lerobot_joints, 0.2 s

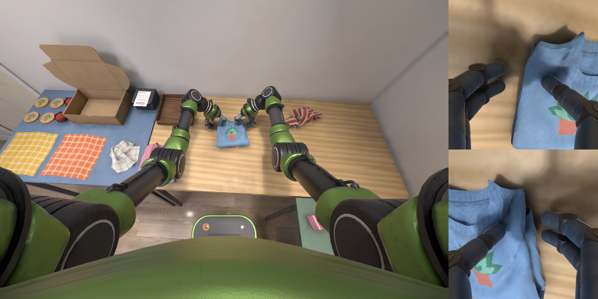R joints 0 36 49 50 -89 84, 669 -111 28, 0 17 -98, 6 -98 -17, 40, tips 0 -29 146, 12 28 147, -12 28 147. L joints -7 33 54 50 -81 95, 660 42 27, 0 -17 -99, 5 -98 17, 40, tips 0 29 146, 12 -28 146, -12 -28 147. Torso joints 643. Base. Head 0 63. Camera 99 0 828, 45 0 -89, 0 -100 0
{"right_j1.pos": -0.2, "right_j2.pos": 36.1, "right_j3.pos": 49.1, "right_j4.pos": 49.9, "right_j5.pos": -88.8, "right_j6.pos": 83.7, "right_grip.pos": 32, "right_thumb_x.pos": 0.0, "right_thumb_y.pos": -29.0, "right_thumb_z.pos": 145.6, "right_index_x.pos": 11.5, "right_index_y.pos": 27.8, "right_index_z.pos": 147.0, "right_middle_x.pos": -11.5, "right_middle_y.pos": 27.8, "right_middle_z.pos": 146.9, "left_j1.pos": -7.1, "left_j2.pos": 33.2, "left_j3.pos": 54.0, "left_j4.pos": 49.7, "left_j5.pos": -80.8, "left_j6.pos": 94.5, "left_grip.pos": 32, "left_thumb_x.pos": 0.0, "left_thumb_y.pos": 29.1, "left_thumb_z.pos": 145.9, "left_index_x.pos": 11.5, "left_index_y.pos": -27.9, "left_index_z.pos": 146.5, "left_middle_x.pos": -11.5, "left_middle_y.pos": -27.7, "left_middle_z.pos": 146.7, "t1.pos": 643.1, "forward.pos": 0.0, "left.pos": 0.0, "turn_left.pos": 0.0, "pan.pos": 0.0, "tilt.pos": 63.0}

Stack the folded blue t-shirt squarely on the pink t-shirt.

{"right_j1.pos": -0.3, "right_j2.pos": 36.4, "right_j3.pos": 47.9, "right_j4.pos": 49.9, "right_j5.pos": -88.1, "right_j6.pos": 83.0, "right_grip.pos": 31, "right_thumb_x.pos": 0.0, "right_thumb_y.pos": -28.6, "right_thumb_z.pos": 145.6, "right_index_x.pos": 11.5, "right_index_y.pos": 27.5, "right_index_z.pos": 147.0, "right_middle_x.pos": -11.5, "right_middle_y.pos": 27.4, "right_middle_z.pos": 146.9, "left_j1.pos": -7.2, "left_j2.pos": 33.5, "left_j3.pos": 52.6, "left_j4.pos": 49.8, "left_j5.pos": -80.0, "left_j6.pos": 93.8, "left_grip.pos": 32, "left_thumb_x.pos": 0.0, "left_thumb_y.pos": 29.2, "left_thumb_z.pos": 145.9, "left_index_x.pos": 11.5, "left_index_y.pos": -28.0, "left_index_z.pos": 146.4, "left_middle_x.pos": -11.5, "left_middle_y.pos": -27.8, "left_middle_z.pos": 146.7, "t1.pos": 643.1, "forward.pos": 0.0, "left.pos": 0.0, "turn_left.pos": 0.0, "pan.pos": 0.1, "tilt.pos": 63.0}
